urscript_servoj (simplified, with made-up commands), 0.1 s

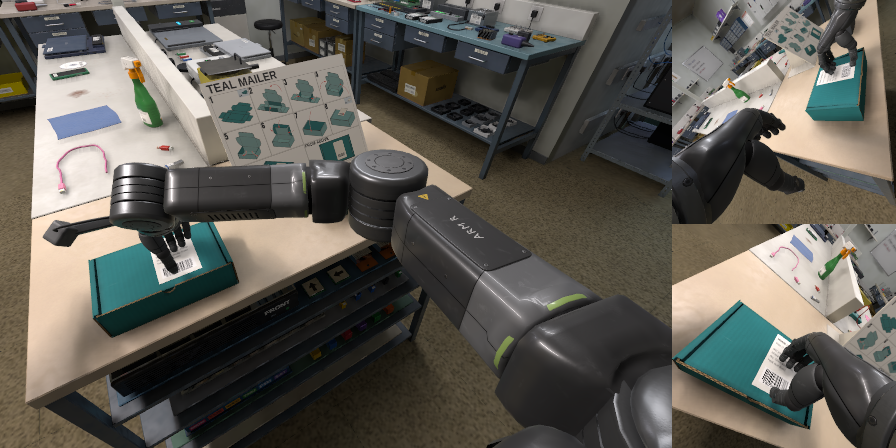R joints 84 8 -86 77 50 -76 68, 565 52 92, -3 0 -100, 100 8 -3, 42, tips 15 19 124, 21 78 126, 4 74 125, -12 74 122, -27 76 110. L joints 73 60 -60 78 103 -62 -35, 568 344 171, 13 -12 -98, -70 70 -17, 83, tips 15 2 125, 21 -96 126, 4 -95 125, -12 -96 122, -27 -95 107. Torso joints 329. Base. Head -27 42. Camera 76 -35 546, 65 -34 -68, -45 -89 1
right: servoj([1.4627, 0.1365, -1.5093, 1.3471, 0.8741, -1.3341, 1.1940])
right: rq_move(144)
right: set_thumb([0.015, 0.019, 0.124])
right: set_index([0.021, 0.078, 0.126])
right: set_middle([0.004, 0.074, 0.125])
right: set_ring([-0.012, 0.074, 0.122])
right: set_little([-0.027, 0.076, 0.110])
left: servoj([1.2779, 1.0549, -1.0401, 1.3574, 1.8030, -1.0849, -0.6128])
left: rq_move(35)
left: set_thumb([0.015, 0.002, 0.125])
left: set_index([0.021, -0.096, 0.126])
left: set_middle([0.004, -0.095, 0.125])
left: set_ring([-0.012, -0.096, 0.122])
left: set_little([-0.027, -0.095, 0.107])
set_torso([0.329])
set_base([0.000, 0.000, 0.0000])
set_head([-0.4718, 0.7322])

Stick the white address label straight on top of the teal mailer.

right: servoj([1.4565, 0.0997, -1.5021, 1.2306, 0.8717, -1.2796, 1.1315])
right: rq_move(148)
right: set_index([0.021, 0.075, 0.126])
right: set_middle([0.004, 0.074, 0.126])
left: rq_move(34)
left: set_middle([0.004, -0.096, 0.125])
left: set_little([-0.028, -0.097, 0.106])
set_head([-0.4702, 0.7322])
